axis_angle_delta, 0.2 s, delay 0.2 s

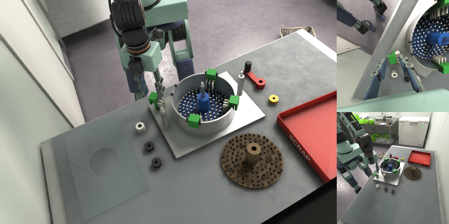R 453 -6 954, -1 0 -100, 45 89 0, 42. Base. Camera 1020 76 1578, -60 -5 -80, 11 98 -14

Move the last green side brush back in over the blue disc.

position: 0.1 0.0 -1.5; rotation: 0.84 0.54 0.00 0.2
base: 0.0 0.0 0.0
